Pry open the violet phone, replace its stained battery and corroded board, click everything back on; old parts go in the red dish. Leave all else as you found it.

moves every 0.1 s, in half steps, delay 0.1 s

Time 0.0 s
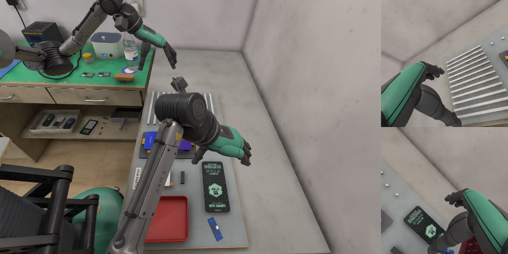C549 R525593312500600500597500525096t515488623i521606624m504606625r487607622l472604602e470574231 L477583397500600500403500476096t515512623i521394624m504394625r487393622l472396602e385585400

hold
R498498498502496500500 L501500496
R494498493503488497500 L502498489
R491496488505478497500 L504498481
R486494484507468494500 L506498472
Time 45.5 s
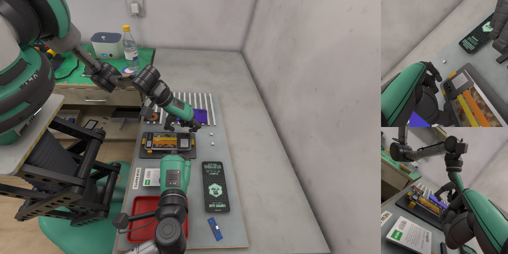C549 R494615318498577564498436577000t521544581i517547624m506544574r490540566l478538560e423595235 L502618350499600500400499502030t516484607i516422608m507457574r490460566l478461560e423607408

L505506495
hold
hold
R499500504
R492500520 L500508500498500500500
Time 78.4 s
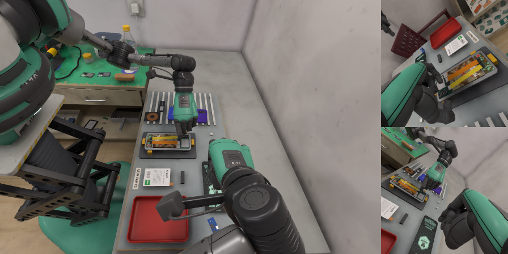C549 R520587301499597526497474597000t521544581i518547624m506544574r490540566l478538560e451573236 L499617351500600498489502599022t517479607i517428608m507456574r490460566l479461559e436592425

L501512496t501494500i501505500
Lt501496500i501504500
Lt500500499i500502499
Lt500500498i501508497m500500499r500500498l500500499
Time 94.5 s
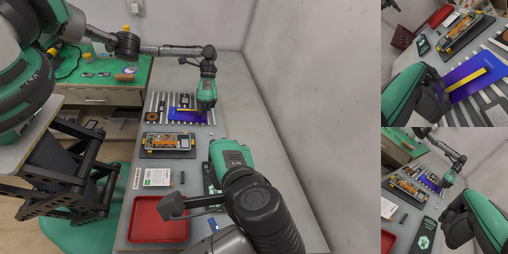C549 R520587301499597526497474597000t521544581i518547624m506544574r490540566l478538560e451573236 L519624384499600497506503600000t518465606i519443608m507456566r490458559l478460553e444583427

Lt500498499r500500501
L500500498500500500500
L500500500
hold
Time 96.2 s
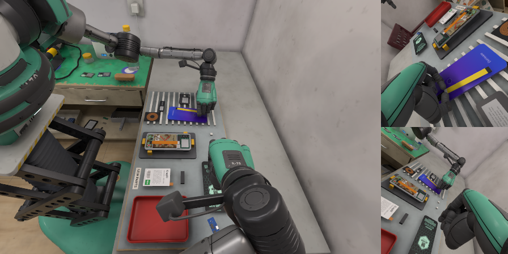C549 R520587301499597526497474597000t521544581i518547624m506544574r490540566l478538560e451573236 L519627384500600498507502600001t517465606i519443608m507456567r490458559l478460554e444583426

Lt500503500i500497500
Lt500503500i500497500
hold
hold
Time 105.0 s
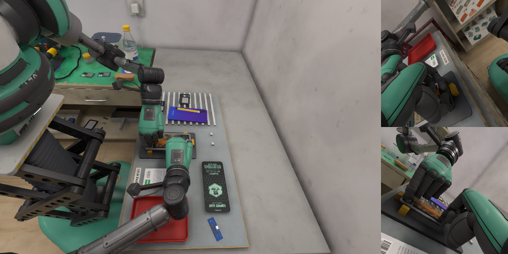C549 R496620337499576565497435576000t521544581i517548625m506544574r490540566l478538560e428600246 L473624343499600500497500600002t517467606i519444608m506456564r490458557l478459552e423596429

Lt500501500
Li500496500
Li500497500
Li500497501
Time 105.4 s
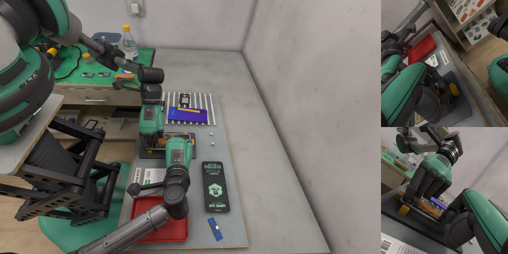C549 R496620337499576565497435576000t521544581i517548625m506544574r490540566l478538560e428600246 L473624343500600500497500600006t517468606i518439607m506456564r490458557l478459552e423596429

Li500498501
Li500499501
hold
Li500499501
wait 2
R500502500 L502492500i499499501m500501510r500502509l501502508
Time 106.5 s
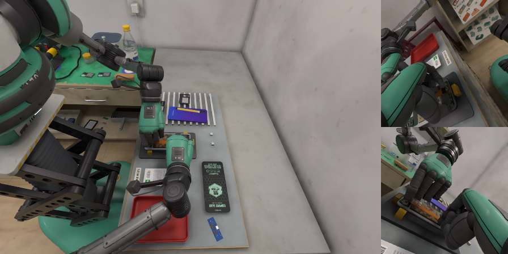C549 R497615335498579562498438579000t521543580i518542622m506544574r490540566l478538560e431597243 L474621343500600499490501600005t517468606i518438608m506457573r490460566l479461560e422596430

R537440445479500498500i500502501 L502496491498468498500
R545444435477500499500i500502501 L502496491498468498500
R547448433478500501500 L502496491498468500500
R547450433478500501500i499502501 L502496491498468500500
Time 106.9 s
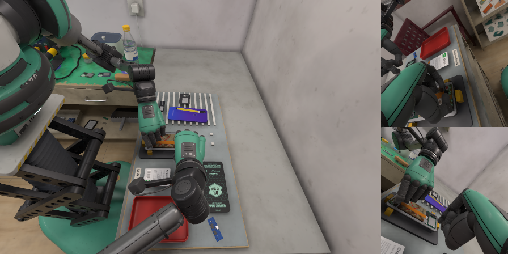C549 R505603323499587549497451587000t521544581i518545623m506544574r490540566l478538560e439588238 L474620341501600497466503594005t517467606i518438608m506456574r490460566l479461560e419598429

R547450433477500499500i499502501 L500496492498468498500
R547450433475500499500 L500496492498468498500
R545452435478500501500i500502501 L503496493498470498500
R536460447482500500500 L501496496498480498500
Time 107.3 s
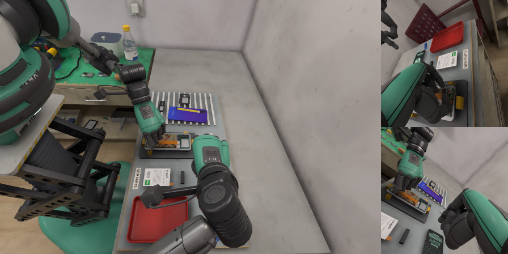C549 R515592308499594533497467594000t521544581i517547624m506544574r490540566l478538560e448578236 L475619339502600496445505583005t517467606i518438608m506456574r490460566l479461560e415601426

R523472464487500499500e522466495
R511486483494500499500
R503496495
hold
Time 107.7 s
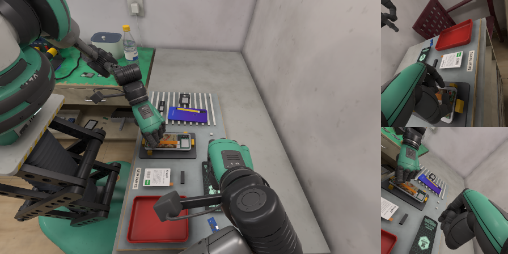C549 R520587301499597526497474596000t521544581i518547624m506544574r490540566l478538560e450573236 L475619339503600495440506580005t517467606i518438608m506456574r490460566l479461560e415602426

hold
L500512498
L499524496502502502500
R500500500 L498524498
L500516500
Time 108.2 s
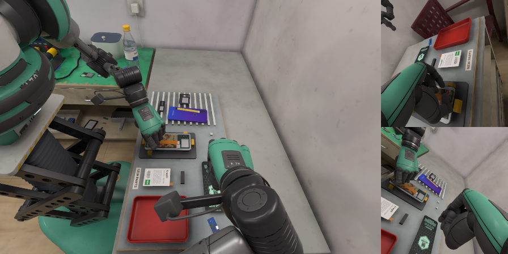C549 R520587301500597526497474596000t521544581i518547624m506544574r490540566l478538560e450573236 L475622338503600496440505580005t517467606i518438608m506456574r490460566l479461560e414602426

L500510500
L500506500
L498506500
Lt500501501
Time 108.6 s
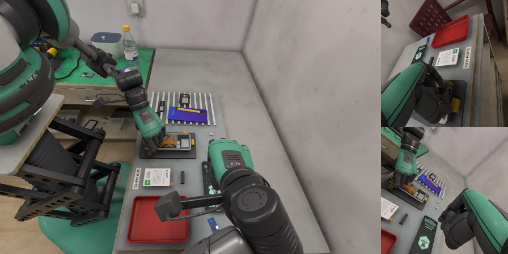C549 R520587301500597526497474596000t521544581i518547624m506544574r490540566l478538560e450573236 L475624338503600496440505580005t517467605i518438608m506456574r490460566l479461560e414602426

Lt501501502
hold
Lt501499502i501503500
Lt501497501i501505500
Lt500497501
Lt500498501i500505500
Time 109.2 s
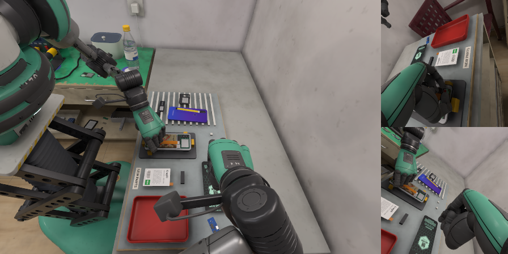C549 R520587301500597526497474596000t521544581i518547624m506544574r490540566l478538560e450573236 L475624338503600496440505580001t518465606i519441608m506456574r490460566l479461560e413602426

Li500505500
Lt500502500i500502499
Lt500500499i501502498m500500497r500499498l500500497
Lr500500497
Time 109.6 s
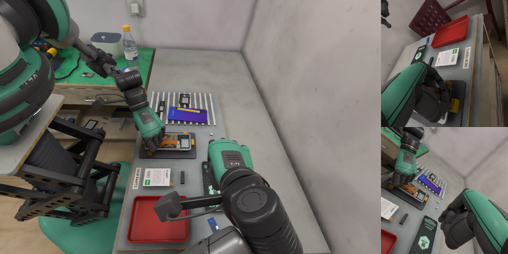C549 R520587301500597526497474596000t521544581i518547624m506544574r490540566l478538560e450573236 L475624338503600496440505580000t518464606i519444608m506456574r490460566l479461560e413602426

Lt500498499i501504499m500500497r500500497
Lm500500497r500500497l501499498
hold
Lm500500497r500499497l500499498
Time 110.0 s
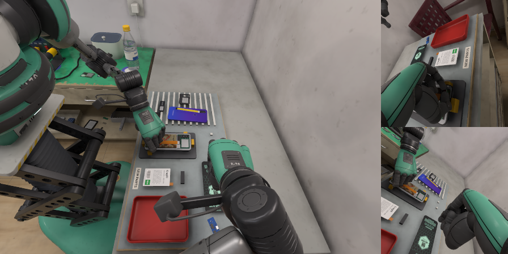C549 R520587301500597526497474596000t521544581i518547624m506544574r490540566l478538560e450573236 L475624338503600496440505580000t518464606i519444608m506456570r490460562l479460556e413602426

hold
Lm500500497l500500498
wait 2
L500502502
L500500502
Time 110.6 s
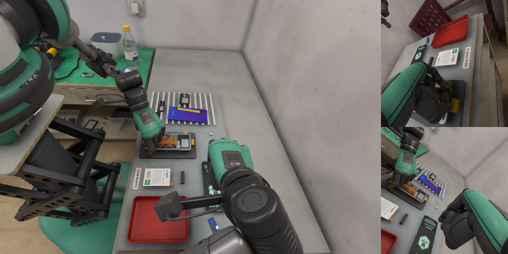C549 R520587301500597526497474596000t521544581i518547624m506544574r490540566l478538560e450573236 L475624338503600496440505580000t518464606i519444608m506456566r490459560l479460554e413602426

L500496500
L500494500
L500490500i499502498m500500501r500499500
L500488500l500500501
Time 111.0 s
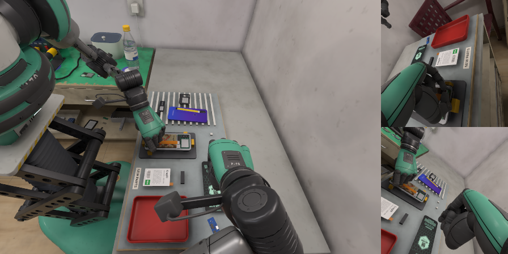C549 R520587301499597526497474596000t521544581i518547624m506544574r490540566l478538560e450573236 L475624338502600496440504580000t518465606i519445608m506456566r490459560l479460553e414602426

Li500502499
Lm500500501r500500501
hold
hold
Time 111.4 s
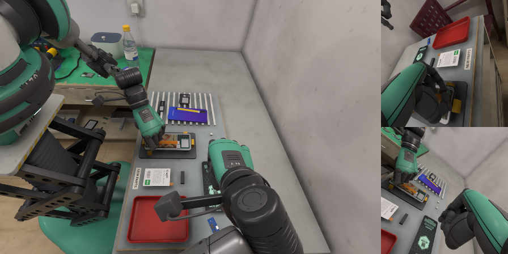C549 R520587301500597526497474596000t521544581i518547624m506544574r490540566l478538560e450573236 L475622338503600496440505580000t518464606i519444608m506456567r490458560l478460554e414602425

L516490501
L537480500
L565484498
L588492500
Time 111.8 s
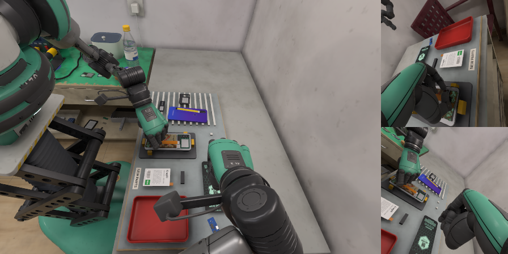C549 R520587301500597526497474596000t521544581i518547624m506544574r490540566l478538560e450573236 L478620338503600496440505580000t518464606i519444608m506456567r490458560l478460554e417602424

L598496500
L600498499
L598500500
L598504498
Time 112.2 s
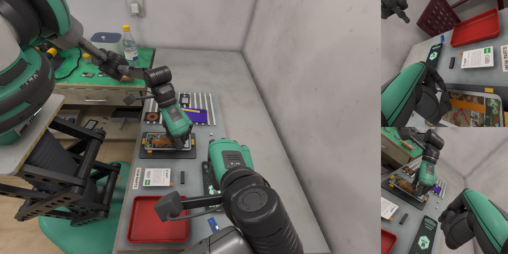C549 R520587301500597526497474596000t521544581i518547624m506544574r490540566l478538560e450573236 L499619338502600496441504580000t518464606i519444608m506456567r490458560l478460554e430600418

L594518498t500497499
L584532500500502498500i500503498r500500499
L553540501i501503498m500500499l500500499
L522538499
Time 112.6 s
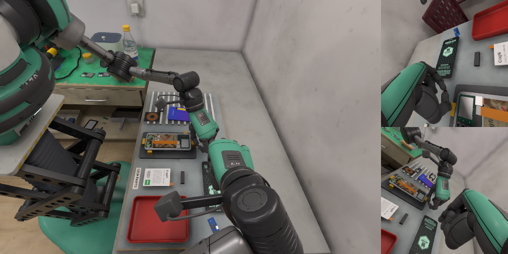C549 R520587301500597526497474596000t521544581i518547624m506544574r490540566l478538560e450573236 L519622338502600496441504581000t518464606i519444608m506456567r490458560l478460554e441596410

L504526499
Li500502499
Lm500500501l501500501
Lr500500501
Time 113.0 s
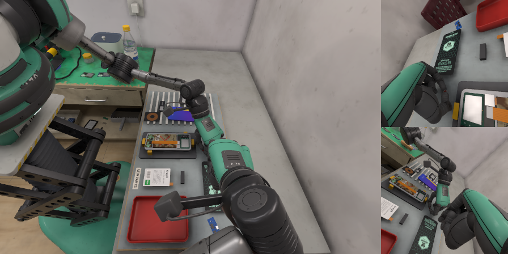C549 R520587301500597526497474596000t521544581i518547624m506544574r490540566l478538560e450573236 L522628337503600496441505581000t518464606i519444608m506456566r490459559l478460554e441596408

hold
L500504502500498500500
L500508502
L500510500
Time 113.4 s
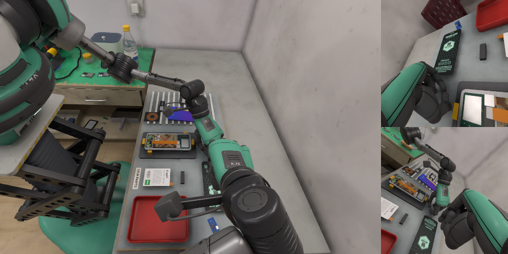C549 R520587301499597526497474596000t521544581i518547624m506544574r490540566l478538560e450573236 L522628337503600496441505581000t518464606i519444608m506456567r490459560l479460555e441596408

L500510500
L500508500
L500506500
L500506500
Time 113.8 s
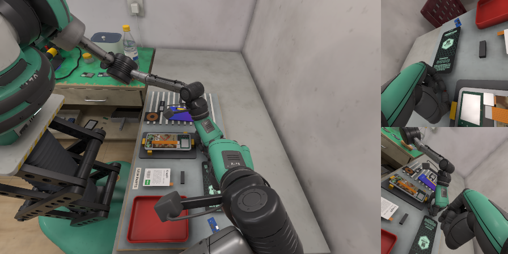C549 R520587301500597526497474596000t521544581i518547624m506544574r490540566l478538560e450573236 L522630337503600496441505580000t518464606i519444608m506456567r490459560l479460555e441596408

hold
hold
Lt500499500i500501500
Lt500499500i500500501
Lt500501500i500499500
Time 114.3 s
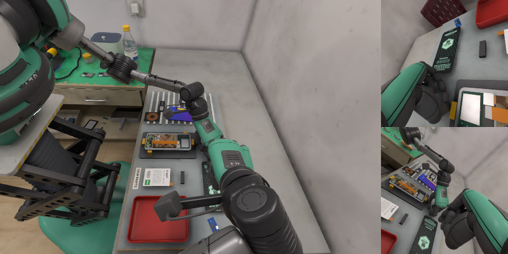C549 R520587301500597526497474596000t521544581i518547624m506544574r490540566l478538560e450573236 L522630337503600496441505580000t517464606i519444608m506456567r490459560l479460555e441597408

Lt500502500i500498500
Lt500503500i499497500
L498504500t500504501i499496501
Lt500504501i499496501
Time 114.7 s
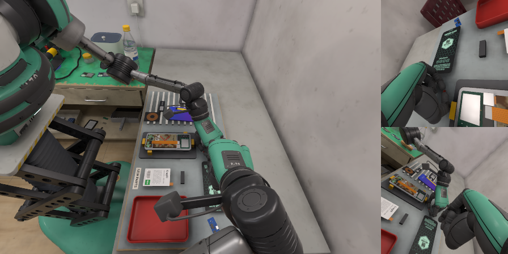C549 R520587301499597526497474596000t521544581i518547624m506544574r490540566l478538560e450573236 L522631337503600496441505580002t517466605i518443607m506456567r490459560l479460555e441597408

hold
Lt500503501i499497501
hold
Lt501503502
Lt501504502
hold
L498492500500502500500t501505502i500497501
L496472501500506500500t501506502
L478452503500514500500i500499500
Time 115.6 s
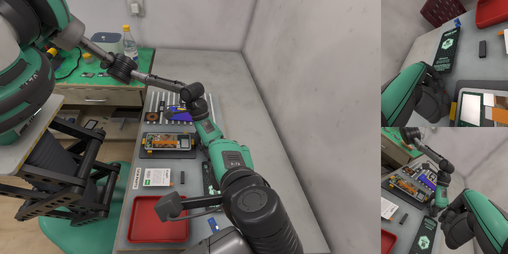C549 R520587301499597526497474596000t521544581i518547624m506544574r490540566l478538560e450573236 L522630337503600496441505581006t517469606i518439608m506456567r490459560l479460555e441596408

L450444505502524500500t500498499m500500503r500500502l500500502
L424456506502532500500t499496499m500500505
L408476507500536502500m500500505
L399490507500536502500m500500504r500500502l500500502
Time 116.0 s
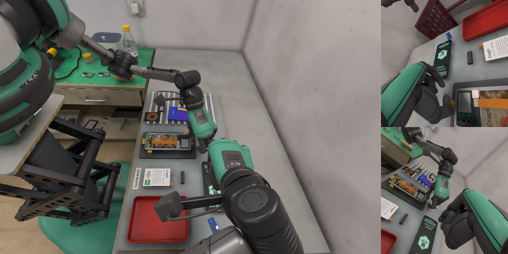C549 R520587301499596526497474596000t521544581i518547624m506544574r490540566l478538560e450573236 L512620338503600497455504589008t518470607i518438608m506457570r490459562l479460556e440595414

L397496508500534502500
L395498508502534502500r499500502l500500502
L397500508502536502500
L411502505500532502500r500501501l500501501
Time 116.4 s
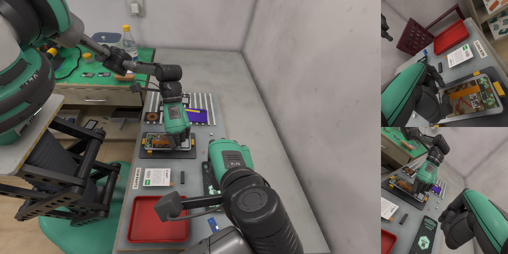C549 R520587301499596526497474596000t521544581i518547624m506544574r490540566l478538560e450573236 L491619340502600497479503598007t517469606i518438608m506457574r490459564l478460558e432596423

L437506503500522502500r500501501
L466506503500512502500
L486504501r500501501l501500501
Lr500500501
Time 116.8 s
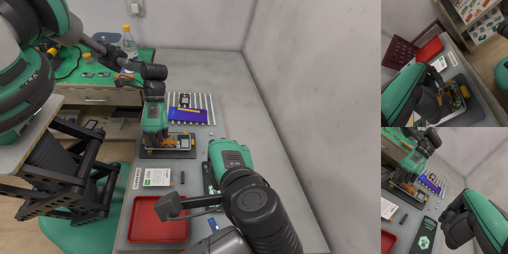C549 R520587301499596526497474596000t521544581i518547624m506544574r490540566l478538560e450573236 L477620341501600497496503600007t517469606i518438608m506457574r490459565l478461559e426596427

hold
hold
L498510500500502502500
L495520503
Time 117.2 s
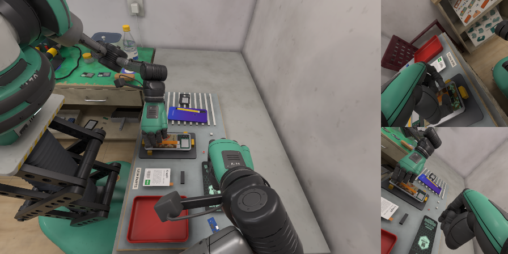C549 R520587301500597526497474596000t521544581i518547624m506544574r490540566l478538560e450573236 L476621341500600498497502600007t517469606i518438608m506457574r490460566l479461560e426596427

L497520503
L498516500
L498512500
L498508500
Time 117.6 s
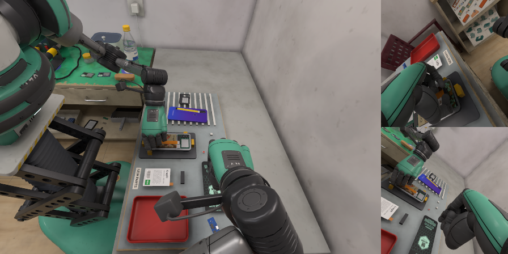C549 R520587301500597526497474596000t521544581i518547624m506544574r490540566l478538560e450573236 L476624341500600497497503600006t517468606i518438608m506457574r490460566l479461560e425597428

hold
hold
Lt500496501i500505500
hold
Li501505500
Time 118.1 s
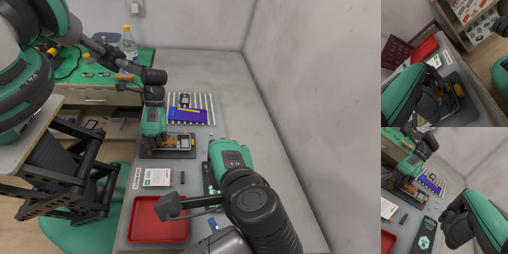C549 R520587301500597526497474596000t521544581i518547624m506544574r490540566l478538560e450573236 L476624341500600497497503600002t517465605i518441608m506457574r490460566l479461560e425597428

Lt500502501i500501500
Lt501500499i501503498r500500499l500500499
Lt501498498i501505497m500500497r500500497l500500497
Lt501496498i501506497
Lm500500497r500500497l501500497
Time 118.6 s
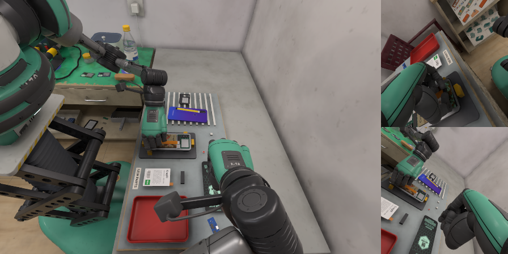C549 R520587301499597526497474596000t521544581i518547624m506544574r490540566l478538560e450573236 L476624341500600497497503600002t517466605i519441607m506457573r490460565l479461559e425597428

Lm500500497r500500497l501499498
Lt501496499m500500497l501499498
Lm500500497r500500497l500500498
hold
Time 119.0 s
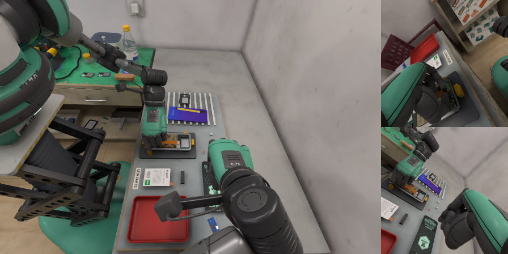C549 R520587301500597526497474596000t521544581i518547624m506544574r490540566l478538560e450573236 L476624341500600497497503600002t517465605i518441608m507456568r490460561l479460555e425597428

Lm500500497r500499497l500500498
hold
L500502500m500500497r500499498l500499498
L500498500
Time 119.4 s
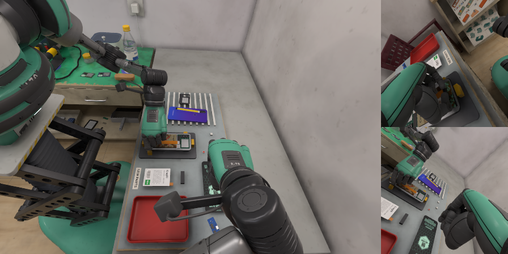C549 R520587301500597526497474596000t521544581i518547624m506544574r490540566l478538560e450573236 L476624341500600497497503600002t517465605i518441608m507456565r490459558l479460553e425597428

L500496500m500499498r500499498l500499498
L498492500
L498490500
L500486500t501495497m500499499r499499499
